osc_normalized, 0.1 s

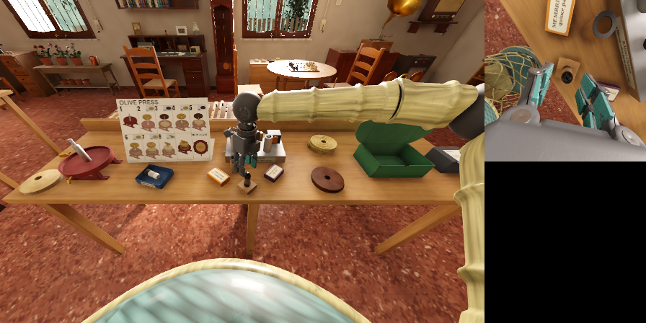R 536 184 132, -1 2 -100, 92 -39 -1, 52. Camera 127 30 563, 68 28 -68, 38 -93 0

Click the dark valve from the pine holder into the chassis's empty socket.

[0.005, -0.011, -0.005, 0.000, 0.000, 0.000, 0.07]
